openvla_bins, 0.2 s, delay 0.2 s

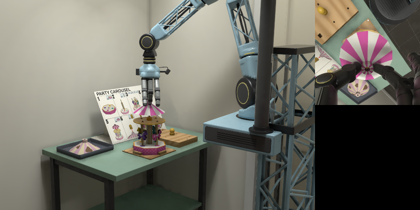R -40 -25 1960, -1 99 15, 12 15 -98, 23, tips 0 -25 175, 30 95 176, 0 21 177, -30 105 172. Camera 618, 1 -98 -19

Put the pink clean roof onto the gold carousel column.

128 129 128 128 128 128 14 128 128 128 128 128 128 128 128 128 128 128 128
